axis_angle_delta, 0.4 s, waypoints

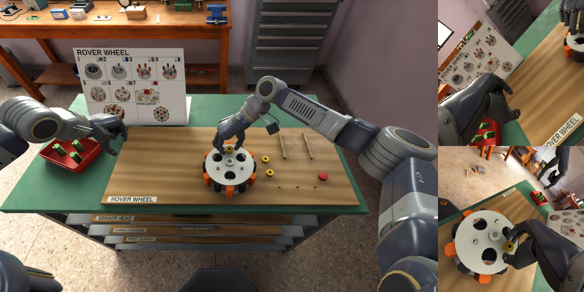R 520 -35 96, 0 -1 -100, -20 98 -1, 30, tips 15 24 124, 24 69 126, 6 69 125, -10 40 66, -21 39 60. L 474 295 174, 0 0 -100, -96 26 0, 23, tips 15 -20 125, 15 -73 126, 7 -44 74, -10 -40 66, -21 -39 60. Base. Head 0 52. Camera 109 1 639, 61 0 -79, 0 -100 0

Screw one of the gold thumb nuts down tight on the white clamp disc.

right position: 0.1 0.1 0.0; rotation: 0.01 0.00 1.00 53.3; gripper: 2.0; thumb: 0.0 0.5 0.0; index: 0.0 -0.6 0.0; middle: 0.0 -0.4 0.1; ring: 0.0 0.0 -0.1; little: 0.0 0.0 0.0
left position: 0.0 0.1 0.0; rotation: -0.95 0.31 -0.02 0.1; gripper: 2.3; thumb: 0.0 0.0 0.0; index: 0.0 0.0 0.0; middle: 0.0 0.1 0.0; ring: 0.0 0.0 0.0; little: 0.1 0.0 0.0
base: 0.0 0.0 0.0
head: 0.1 0.0
